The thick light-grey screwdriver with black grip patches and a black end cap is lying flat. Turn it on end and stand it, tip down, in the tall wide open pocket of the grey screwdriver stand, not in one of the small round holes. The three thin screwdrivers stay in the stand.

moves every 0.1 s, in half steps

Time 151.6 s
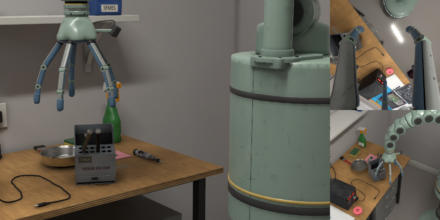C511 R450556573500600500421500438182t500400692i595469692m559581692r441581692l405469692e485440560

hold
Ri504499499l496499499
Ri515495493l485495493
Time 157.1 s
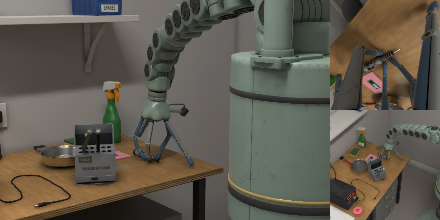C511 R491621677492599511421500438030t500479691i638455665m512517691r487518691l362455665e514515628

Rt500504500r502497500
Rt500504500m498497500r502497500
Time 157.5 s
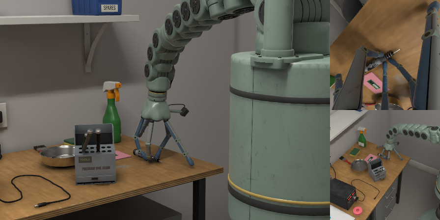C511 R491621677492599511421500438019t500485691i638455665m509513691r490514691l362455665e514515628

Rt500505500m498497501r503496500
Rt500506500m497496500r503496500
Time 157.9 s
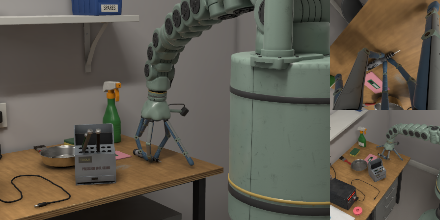C511 R491621677492599511421500438015t500488693i638455665m508512692r492512692l362455665e514514628

Ri496501504l504501504
R500502500t500506498i495502505l506502505
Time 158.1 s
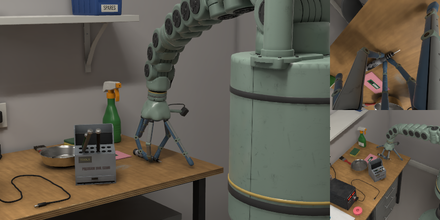C511 R491621677492599511421500438014t500487692i637455667m508511692r492511691l364456667e514515628

Ri495502505l508503507
hold
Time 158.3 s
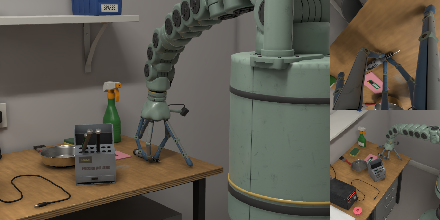C511 R491621677492599511421500438014t500488692i633457670m508511691r492511691l369457672e514515628

Ri498501502r502497499l506502505
R504502496
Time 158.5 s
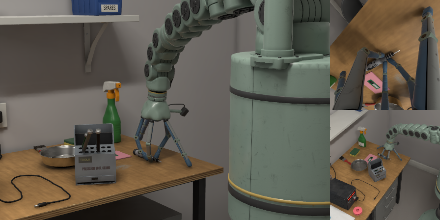C511 R491621677492599511421500438014t500488692i632457672m508511691r492511691l372458675e514515628

R511502487
R523502473
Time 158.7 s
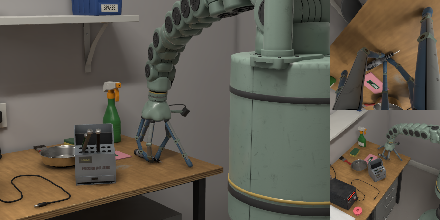C511 R492621675492599511421500438013t500487692i631457672m507510691r492511691l374459676e514512628

R534500460
R542500450
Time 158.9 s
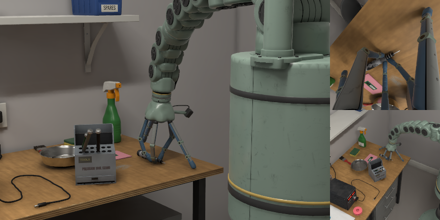C511 R494621673491599512421500438013t500487692i631457672m507510691r492511691l375459677e516507627

R544500446
R536502454
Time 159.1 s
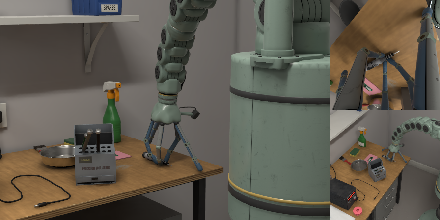C511 R500621665491599512421500439013t500487692i631457672m508510691r492511691l375459677e518502627

R527500469i499500500m500498499r500497499
R517502479t500503499m500499499r500498499
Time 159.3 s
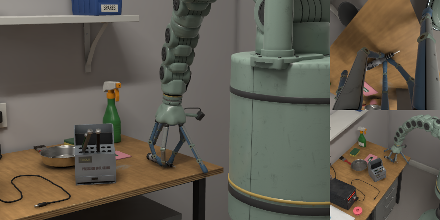C511 R503621661491599512421500438013t500487692i630458673m508510691r492511691l375459677e520499626

Rt500499500i501500499m500500501r500499500
Rm500501500r500501500
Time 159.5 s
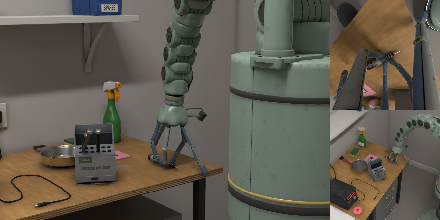C511 R504621661491599511421500438014t500487692i625459677m508511691r492511691l375459677e520499626

Rt500498500m501501500r499502500
Rt500498500m502503500r498502500
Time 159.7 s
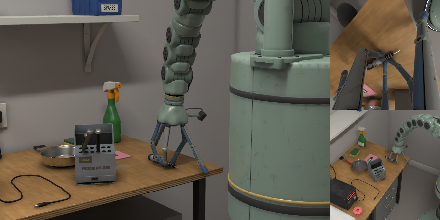C511 R504622660492599511421500438016t500486692i627459676m508511691r491512691l375459677e520499626

Rt500497500m502503501r498503500
Rt500491500i507498494m506508501r496506500l495498496
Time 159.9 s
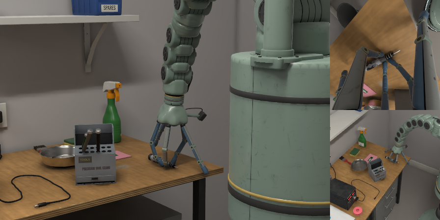C511 R504622660492599511421500438018t500485692i627459676m508511690r491513691l375459677e520499626

Rt500490500i509497492m507509501l491497493
Rt500495500i510497491m507510501r498503500l490497492
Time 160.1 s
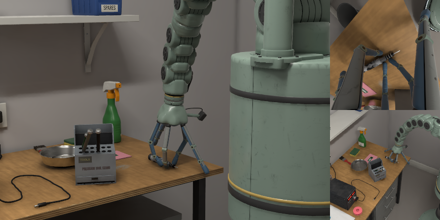C511 R504622661492599511421500438030t500477692i630458673m511516690r487517691l370458673e520499626

Rt500501500i508497492m506508502l493498494
Ri505498495
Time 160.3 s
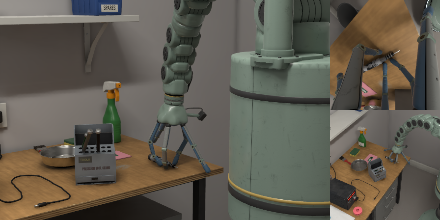C511 R504621661492599511421500438033t500477692i633457670m514519690r487518691l364456668e520499626

Ri505498495l498499497
Ri503499497
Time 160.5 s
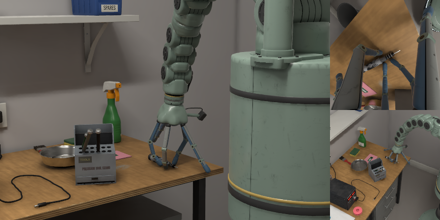C511 R504621661492599511421500438033t500478692i633457670m514519690r487518691l364456667e520499626

Ri503499497l497499497
Ri505498495l495498495
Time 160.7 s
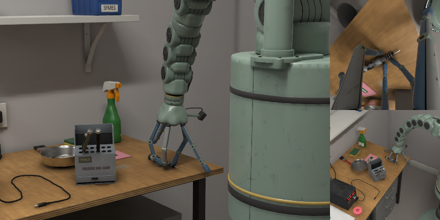C511 R504621661492599511421500438033t500478692i633457671m514519690r487518691l367457671e520499626

R498494500i505498495m503504503
R496484504l495498495
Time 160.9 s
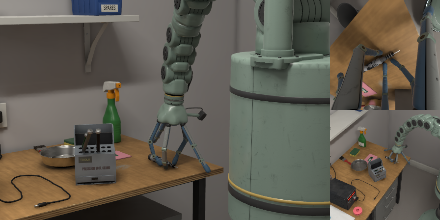C511 R504621661492599511421500438033t500478692i633457670m514519691r487518691l365456669e520498626

R487472517i505498495m501501501
R472466535m497496499
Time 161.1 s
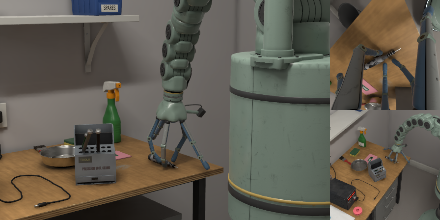C511 R502618662492599511421500438036t500478692i633457670m517523693r487518691l363456667e520496626

R460472550m497495498l497499497
R455482558i505498495
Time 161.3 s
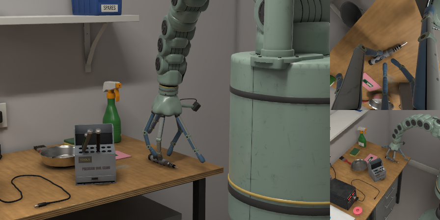C511 R498615667492599510421500438033t500478692i635456669m514520692r487518691l363455667e518497627

R458490552
R470498535
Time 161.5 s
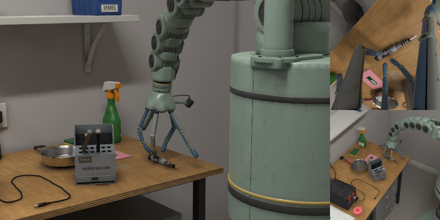C511 R494614673492599510421500438032t500478692i636456668m513519691r487518691l363455667e515501628

R481498523
R492500510
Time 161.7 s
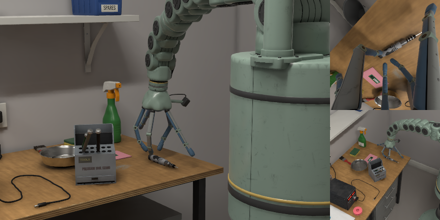C511 R492614675492599510421500438032t500478692i636456668m513518691r487518691l363455667e514504629

R496500506
hold
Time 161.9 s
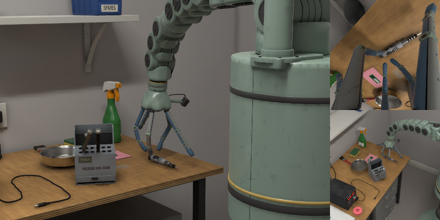C511 R491614676492599510421500438032t500478692i636456668m513518691r487518691l363455667e514505629

hold
hold
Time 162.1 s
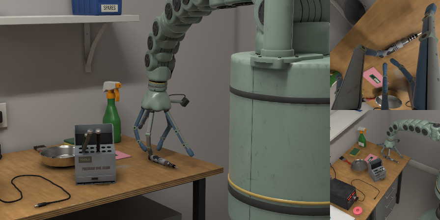C511 R491614676492599511421500438032t500478692i636456668m513518691r487518691l363455667e514505629

hold
R500516502500502500500
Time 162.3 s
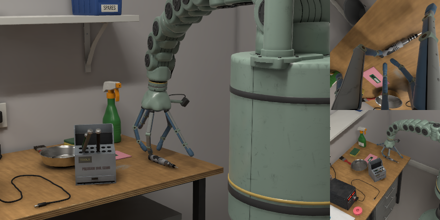C511 R491614676492599511421500438032t500478692i636456668m513518691r487518691l363455667e514505629

R502530502500506500500
R502536502
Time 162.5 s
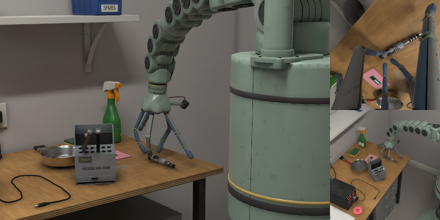C511 R491616677492599511420500440032t500478692i636456668m513518691r487518691l363455667e514508628

R502532498500504500500
R500522500
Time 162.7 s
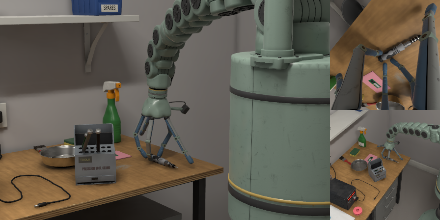C511 R492620676492599511419500441032t500478692i636456668m513518691r487518691l363455667e514512628

R500512502
hold
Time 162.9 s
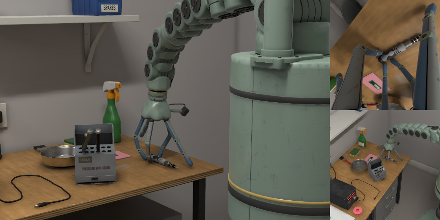C511 R491621677492599511419500441032t500478692i636456668m513518691r487518691l363455667e514514628

hold
hold
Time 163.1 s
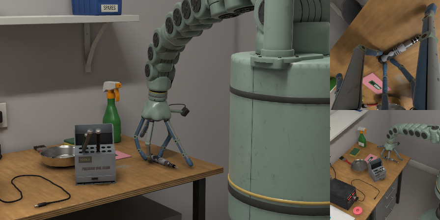C511 R492621677492599511419500441032t500478692i636456668m513518691r487518691l363455667e515514628

Rt500503500i502499498m499499501r502498500l499500499
Rt500505500m498497501r503496500
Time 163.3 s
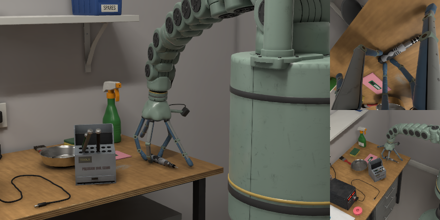C511 R492621677492599511419500441029t500480692i636456668m513517691r488517691l364456667e515514628

R500502500t500505500r503496500
Rt500505500m497496500r503496500
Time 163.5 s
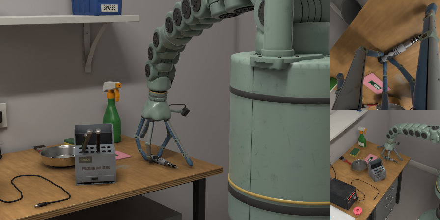C511 R492621677492599511419500441024t500482692i636456668m511516691r489515691l364456668e515514628

Rt500506500m497496500r503496500
Rt500500499m497496500r500500499
Rt500504498m499499499r502498498
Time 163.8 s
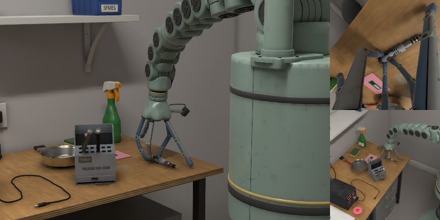C511 R492621677492599511419500441021t500484693i636456667m510514692r490514692l364456668e515514628

Ri500500499r502497499l499500499
Ri499500501l501500500
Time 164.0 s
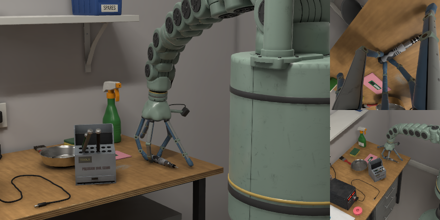C511 R492621677492599511419500441021t500484692i635456668m510514691r490514691l365456669e515514628

Rr501498500
hold
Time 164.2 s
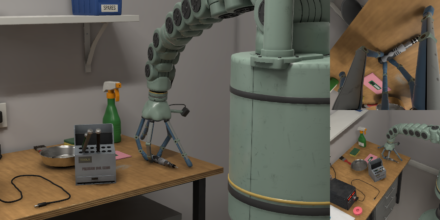C511 R492621677492599511419500441021t500484692i634456670m510514691r490514692l370458673e515514628

Ri500500499l495499496
hold
